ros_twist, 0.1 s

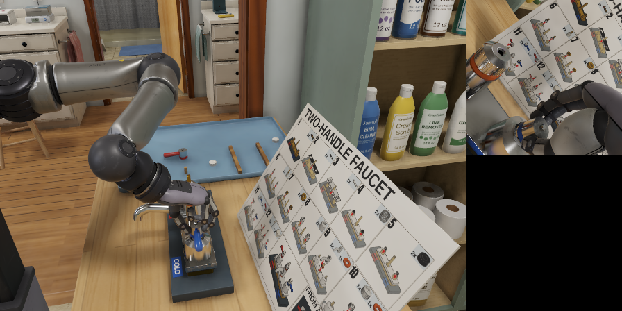R -197 -478 994, -3 -10 -99, 11 -99 10, 16, tips 12 24 104, 20 53 105, 6 53 105, -9 36 47. Base. Camera -715 -450 1438, 85 -16 -50, -19 -98 -1

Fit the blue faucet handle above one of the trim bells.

twist: {linear: {x: 0.005, y: -0.001, z: -0.001}, angular: {x: 0.02, y: 0.00, z: -0.09}}
gripper: {position: 0.003}
thumb: {thumb_x: -0.010, thumb_y: -0.090, thumb_z: 0.020}
index: {index_x: 0.010, index_y: 0.030, index_z: 0.010}
middle: {middle_x: 0.010, middle_y: 0.030, middle_z: 0.010}
ring: {ring_x: 0.000, ring_y: 0.000, ring_z: 0.000}
cmd_vel: {linear: {x: 0.000, y: 0.000}, angular: {z: 0.00}}
